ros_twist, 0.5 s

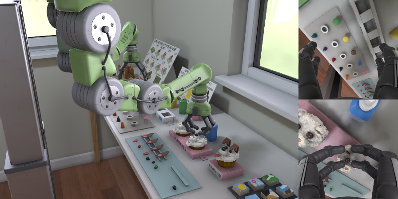R 523 19 66, 5 3 -100, 64 -77 0, 9, tips 18 -13 131, 18 13 131, -18 13 131, -18 -14 131. L 415 539 167, 0 0 -100, 86 -50 0, 126, tips 18 74 147, 18 -74 147, -18 -74 147, -18 74 147. Base. Camera -33 -890 639, 33 87 -37, 93 -36 -2

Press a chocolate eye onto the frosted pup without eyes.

right_twist: {linear: {x: 0.002, y: 0.002, z: -0.006}, angular: {x: -0.06, y: 0.07, z: 0.00}}
right_gripper: {position: 0.000}
right_thumb: {thumb_x: 0.000, thumb_y: 0.011, thumb_z: 0.001}
right_index: {index_x: 0.000, index_y: -0.011, index_z: 0.000}
right_middle: {middle_x: 0.000, middle_y: -0.013, middle_z: 0.000}
right_ring: {ring_x: 0.000, ring_y: 0.016, ring_z: 0.001}
left_twist: {linear: {x: 0.000, y: 0.000, z: 0.000}, angular: {x: 0.00, y: 0.00, z: 0.00}}
left_gripper: {position: 0.126}
left_thumb: {thumb_x: 0.000, thumb_y: 0.000, thumb_z: 0.000}
left_index: {index_x: 0.000, index_y: 0.000, index_z: 0.000}
left_middle: {middle_x: 0.000, middle_y: 0.000, middle_z: 0.000}
left_ring: {ring_x: 0.000, ring_y: 0.000, ring_z: 0.000}
cmd_vel: {linear: {x: 0.000, y: 0.000}, angular: {z: 0.000}}
